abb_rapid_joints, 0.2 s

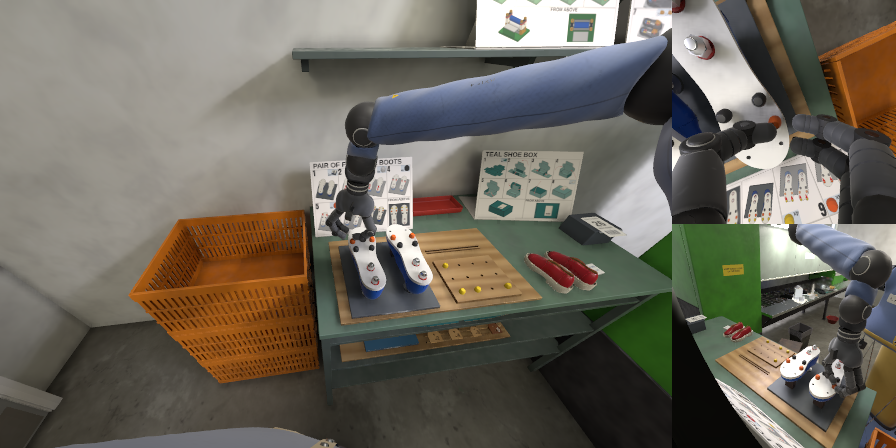R joints 111 6 -105 104 -68 17 98, 650 187 144, 0 8 -100, -2 100 8, 17, tips 0 -20 161, 15 19 160, -15 18 160. Torso joints 662. Base. Camera 136 31 638, 72 28 -64, 37 -93 0
MoveAbsJ [111.1,5.9,-105.2,103.7,-67.9,16.6,97.9], vmax, fine, tool0;
g_MoveTo 16.6;
Set_thumb [0.0,-20.5,161.2];
Set_index [15.2,18.8,160.1];
Set_middle [-15.2,18.5,159.6];
Set_torso [661.8];
Set_base [0.0,0.0,0.0];

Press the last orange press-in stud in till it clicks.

MoveAbsJ [112.5,10.0,-106.5,105.5,-67.4,17.5,95.5], vmax, fine, tool0;
g_MoveTo 21.3;
Set_thumb [0.0,-25.1,165.0];
Set_index [15.2,18.6,159.8];
Set_middle [-15.2,18.5,159.2];
